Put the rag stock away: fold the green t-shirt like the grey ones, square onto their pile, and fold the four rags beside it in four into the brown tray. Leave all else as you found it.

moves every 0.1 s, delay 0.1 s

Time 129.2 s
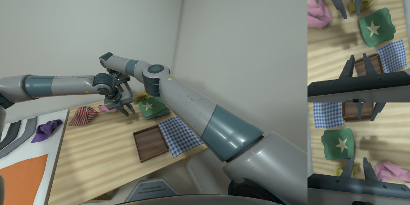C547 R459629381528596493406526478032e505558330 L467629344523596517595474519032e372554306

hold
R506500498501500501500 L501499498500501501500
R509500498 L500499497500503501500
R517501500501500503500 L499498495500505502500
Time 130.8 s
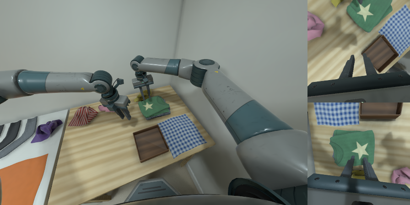C547 R491636384512599499404512474032e558560345 L462627334515599506595487473032e371549306

R535506501501498502500 L495499486500519507500
R535505501501498503500e537501497 L495499486500520507500
R535505501501498502500 L495499486499520507500
R533505501501497502500 L495499487499520506500e508492505
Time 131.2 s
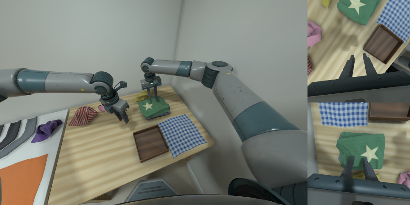C547 R503638385509600501404509473032e571562345 L460627329508600504588494452032e373547307

R530506500501497502500 L495499487499520506500e507494505
R525507500 L495499487499519505500e504494503
R501499500500500500500 L501499500500499500500
hold
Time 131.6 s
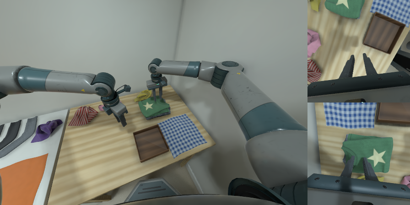C547 R510639385508600502405508470032e580561344 L458627325502600501574499433032e375545308

hold
hold
hold
R501500498
